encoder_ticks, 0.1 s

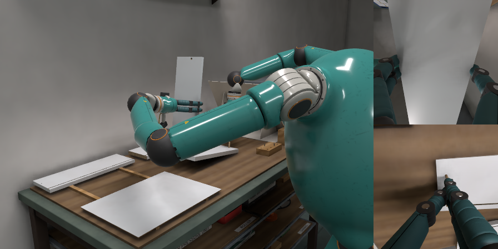R joints 107 54 -96 88 108 -65 -45, 532 -131 88, -3 15 -99, -10 98 15, 0, tips 0 19 144, 12 23 158, -12 22 158. L joints 52 60 -22 92 -43 59 23, 530 137 252, 12 -98 -17, 99 12 1, 110, tips 0 65 146, 12 -63 147, -12 -63 147. Torso joints 451. Base. Camera -387 979 480, 71 -66 -24, -68 -73 -3
3264,2665,951,3047,3280,1306,1533,0,0,19,144,12,23,158,-12,22,158,2635,2730,1796,3097,1553,2719,2305,110,0,65,146,12,-63,147,-12,-63,147,451,0,0,2048

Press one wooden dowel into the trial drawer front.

3262,2667,946,3061,3262,1322,1553,0,0,38,128,12,11,156,-12,17,157,2635,2730,1796,3098,1553,2719,2305,96,0,27,146,12,-26,148,-12,-30,148,451,0,0,2048
